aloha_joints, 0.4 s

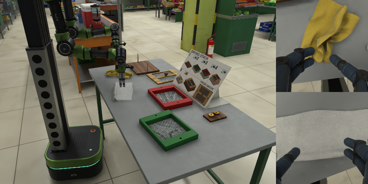R joints 1 -1 86 38 -84 90, 454 -165 77, 0 -3 -100, -9 -100 3, 84, tips 0 -51 145, 12 49 147, -12 50 147. L joints 3 -6 103 40 -97 92, 423 169 150, 0 0 -100, 0 -100 0, 28, tips 0 23 145, 12 -22 147, -12 -22 147. Torso joints 824. Base. Camera 417 -1609 746, 9 88 -46, 99 -11 -1
[0.056, -0.111, 1.806, 0.703, -1.697, 1.608, 0.22, 0.000, 0.023, 0.145, 0.012, -0.022, 0.147, -0.012, -0.022, 0.147, 0.019, -0.023, 1.507, 0.668, -1.458, 1.567, 0.66, 0.000, -0.051, 0.145, 0.012, 0.049, 0.147, -0.012, 0.050, 0.147, 0.824, 0.000, 0.000, 0.000]

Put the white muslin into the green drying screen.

[0.057, -0.110, 1.803, 0.702, -1.697, 1.606, 0.22, 0.000, 0.023, 0.145, 0.012, -0.022, 0.147, -0.012, -0.022, 0.147, 0.019, 0.019, 1.310, 0.685, -1.338, 1.470, 0.67, 0.000, -0.051, 0.145, 0.012, 0.049, 0.147, -0.012, 0.050, 0.146, 0.824, 0.000, 0.000, 0.000]
